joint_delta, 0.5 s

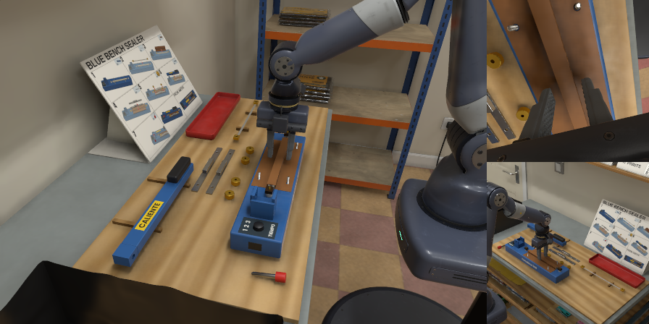R joints -1 28 94 0 58 -90, 474 6 951, -1 0 -100, -100 -1 1, 34. Torso joints 488. Base. Camera 381 759 1408, 20 -82 -54, -97 -25 2

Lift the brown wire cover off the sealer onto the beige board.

R499513509500478501500 B500500500
